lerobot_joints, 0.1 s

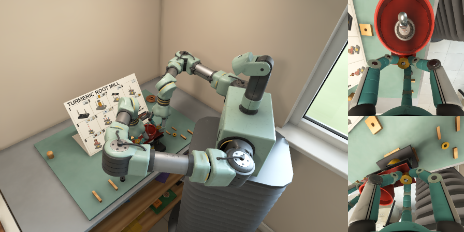R joints 90 37 -88 129 -125 101 58, 394 -99 160, 8 14 -99, -99 -6 -9, 20, tips 0 -17 146, 19 5 146, -13 12 145. L joints 100 21 -101 101 -102 88 -126, 458 22 161, -9 -14 -99, -99 -5 9, 20, tips 0 13 145, 17 -15 146, -17 -5 147. Torso joints 379. Base. Camera 166 700 986, 14 -73 -67, -97 -25 6
{"right_j1.pos": 90.4, "right_j2.pos": 36.7, "right_j3.pos": -87.7, "right_j4.pos": 129.3, "right_j5.pos": -124.7, "right_j6.pos": 100.9, "right_j7.pos": 57.8, "right_grip.pos": 14, "right_thumb_x.pos": 0.0, "right_thumb_y.pos": -17.2, "right_thumb_z.pos": 145.5, "right_index_x.pos": 18.6, "right_index_y.pos": 5.1, "right_index_z.pos": 145.8, "right_middle_x.pos": -13.0, "right_middle_y.pos": 11.6, "right_middle_z.pos": 145.3, "left_j1.pos": 99.8, "left_j2.pos": 20.9, "left_j3.pos": -101.1, "left_j4.pos": 101.0, "left_j5.pos": -101.7, "left_j6.pos": 87.8, "left_j7.pos": -125.6, "left_grip.pos": 14, "left_thumb_x.pos": 0.0, "left_thumb_y.pos": 12.7, "left_thumb_z.pos": 145.2, "left_index_x.pos": 17.0, "left_index_y.pos": -15.4, "left_index_z.pos": 145.7, "left_middle_x.pos": -17.1, "left_middle_y.pos": -5.0, "left_middle_z.pos": 146.7, "t1.pos": 378.7, "forward.pos": 0.0, "left.pos": 0.0, "turn_left.pos": 0.0}

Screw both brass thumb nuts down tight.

{"right_j1.pos": 89.0, "right_j2.pos": 36.8, "right_j3.pos": -85.9, "right_j4.pos": 129.5, "right_j5.pos": -125.7, "right_j6.pos": 102.6, "right_j7.pos": 67.2, "right_grip.pos": 12, "right_thumb_x.pos": 0.0, "right_thumb_y.pos": 10.0, "right_thumb_z.pos": 128.8, "right_index_x.pos": -18.8, "right_index_y.pos": -8.0, "right_index_z.pos": 119.9, "right_middle_x.pos": 15.2, "right_middle_y.pos": -11.7, "right_middle_z.pos": 120.3, "left_j1.pos": 100.0, "left_j2.pos": 21.4, "left_j3.pos": -101.3, "left_j4.pos": 101.3, "left_j5.pos": -101.0, "left_j6.pos": 86.8, "left_j7.pos": -135.2, "left_grip.pos": 13, "left_thumb_x.pos": 0.0, "left_thumb_y.pos": -12.2, "left_thumb_z.pos": 128.3, "left_index_x.pos": -13.4, "left_index_y.pos": 8.2, "left_index_z.pos": 121.7, "left_middle_x.pos": 21.7, "left_middle_y.pos": 9.4, "left_middle_z.pos": 116.8, "t1.pos": 378.8, "forward.pos": 0.0, "left.pos": -0.1, "turn_left.pos": 0.0}
